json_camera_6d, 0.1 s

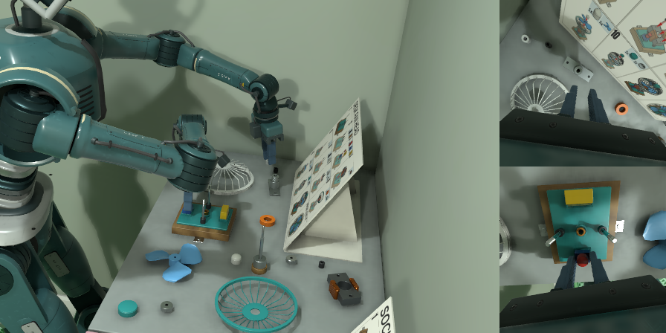R -156 91 1583, -8 89 46, 4 46 -89, 27. L 54 -25 1722, 8 85 52, 37 46 -81, 22. Base. Camera 882, 8 -88 -46
{"right": {"position": [-0.156, 0.091, 1.583], "rotation": [0.996, 0.057, 0.074, 0.040, 0.460, -0.887], "gripper": 0.027}, "left": {"position": [0.054, -0.025, 1.722], "rotation": [0.924, -0.262, 0.280, 0.374, 0.457, -0.807], "gripper": 0.022}, "base": [0.000, 0.000, 0.000]}

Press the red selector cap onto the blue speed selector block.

{"right": {"position": [-0.156, 0.080, 1.578], "rotation": [0.996, 0.050, 0.071, 0.039, 0.464, -0.885], "gripper": 0.027}, "left": {"position": [0.054, -0.026, 1.721], "rotation": [0.924, -0.263, 0.280, 0.374, 0.457, -0.807], "gripper": 0.022}, "base": [0.000, 0.000, 0.000]}
